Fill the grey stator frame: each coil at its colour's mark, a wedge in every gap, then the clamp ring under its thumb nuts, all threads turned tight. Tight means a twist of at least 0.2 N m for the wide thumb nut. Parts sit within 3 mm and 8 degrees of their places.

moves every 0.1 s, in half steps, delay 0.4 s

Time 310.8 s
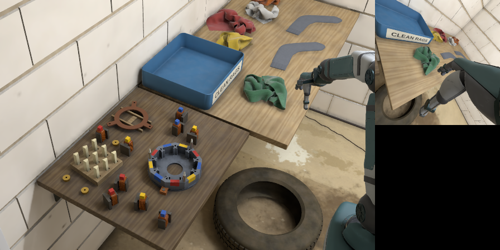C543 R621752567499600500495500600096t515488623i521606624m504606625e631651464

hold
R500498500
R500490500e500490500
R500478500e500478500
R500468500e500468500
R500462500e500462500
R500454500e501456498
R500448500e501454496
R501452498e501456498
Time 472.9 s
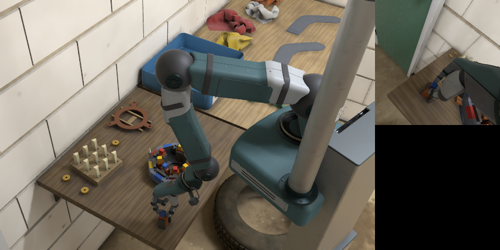C543 R495784453495598483404500529009t515530624i515564625m507544574e501649458

Rt500502500i500496500
Ri500499500
Rt500506498i501494498m500500499
Rt501511496i502490496m500500497
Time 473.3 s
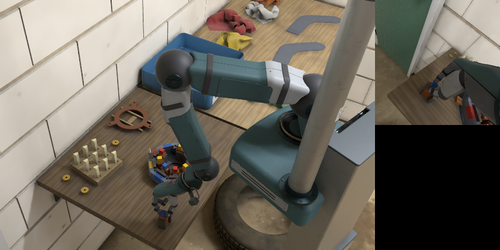C543 R495784453495598483404500529004t516533624i516560625m507544574e501649458

Rt501513496i502488496
Rt501513496i502488496m500500497
Rm500500497
Rm500500497
Rm500500497
hold
R500496500502498499500m500500497
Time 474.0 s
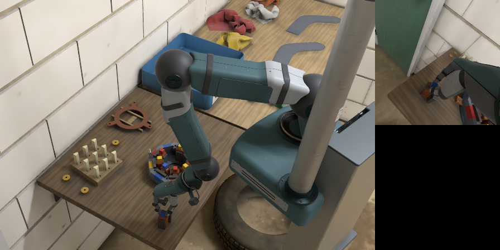C543 R495784453495598483404500529002t516534624i516558625m507544571e501649459

R498486499509488498500
R498478501516478496500
R498482501528460496500m500500497
R499492502540442498500
R500496500548432502500
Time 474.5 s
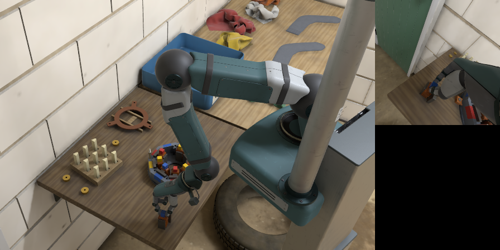C543 R495784453495598483404500529002t515534624i517558625m507544567e501648459

R502496501548432506500
R504498501548436513500
R507500504547442516500
R507502506546450522500
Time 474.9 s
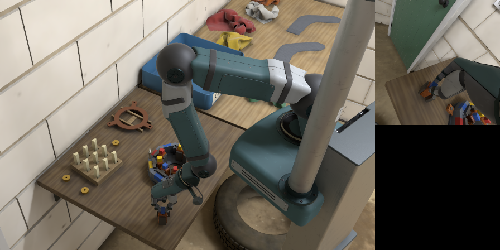C543 R495781454499600503400499501002t515535624i517558625m507544564e501644457

R507504506542456527500
R508504507541462529500
R508504507537470530500
R507502506528480525500
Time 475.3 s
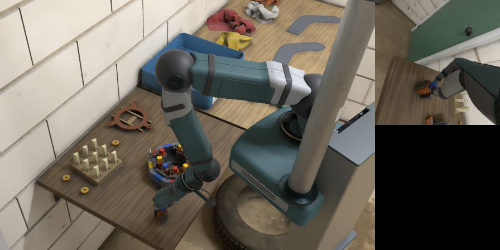C543 R495781455483593534410500456002t515535624i517558625m507544563e501647454

R505502506518488516500
R501504502
R499508502503498503500
R502510501
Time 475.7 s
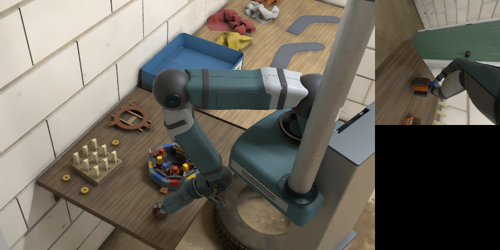C543 R495781457454574550426500432002t516535624i517558625m507544563e500660452

R501510502
R494506507500504500500
R490506514t501509497i501491497m500501500
R493506510500504500500t501503499i500497499
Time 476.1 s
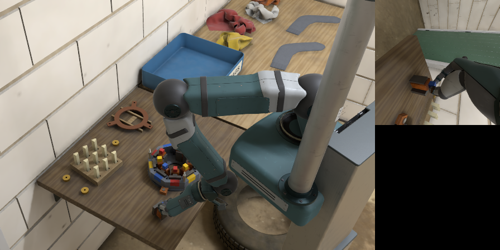C543 R495782458446565553430500428002t516535624i517558625m507544563e500666452

Rt501499500i500501500m500499500
R500502500t501497500i500503500m500499500
Rt502496500i500505500
Rt501491500i499509500m500501504
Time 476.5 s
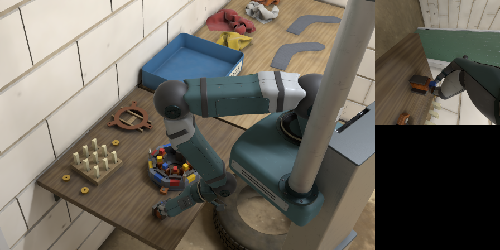C543 R494784460446565554429500429002t515535624i516558625m507544563e500668454

Rt501492500m500500504
Rt500495500m500498507
Rt499499500m499499507
Rm499500506
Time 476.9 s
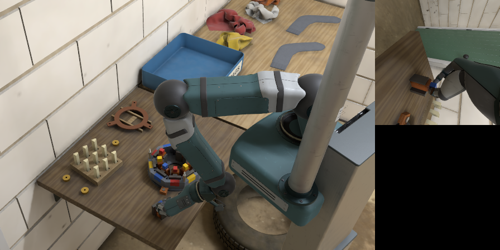C543 R493784460447565554429500430007t515530624i516561625m507544563e500668454

hold
Rt500501500
Rm500501501
hold
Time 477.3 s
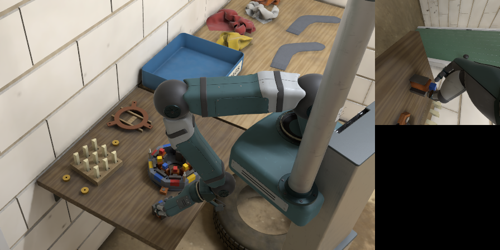C543 R493784460447565554429500430017t516524624i515569625m507542570e500668454

Rm500500501
R500496500498502499500m500500501
R500474500487510500500t500505499i500495499m500500499
R499452502471520498500t500501500i500499500m500500501
R501460504451536498500t500505499i500495499m500500499
R500480506432552498500t500499500i500501500m500500501
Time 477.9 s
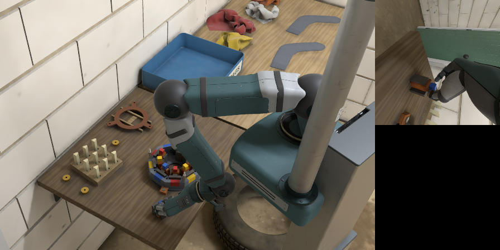C543 R493784460447565554429500430016t515525624i515569625m506543574e500668454

R500492508421560499500t500504499i500496499m500500499
R501494511418564500500t500498501i500502501m500500501
R503496511420566503500
R505498510419566505500
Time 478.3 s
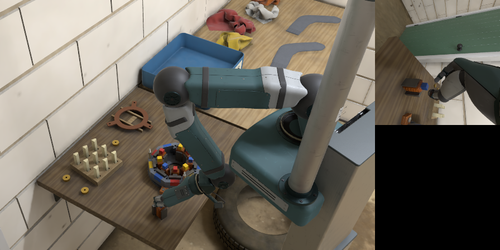C543 R494778460458579544416484447012t515528624i516566625m506543574e500659456

R507502511421566505500
R509502511421566505500
R510504509422564508500
R510504507427560507500
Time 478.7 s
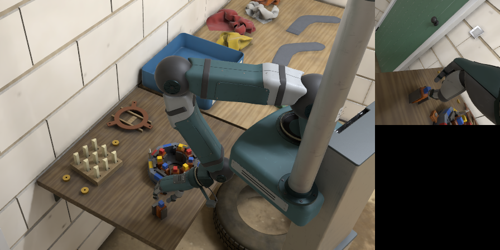C543 R495777461469595508405469505013t515527624i516567626m506543574e500656462

R508504507444548506500
R505502506463532505500
R503502503480516502500
hold
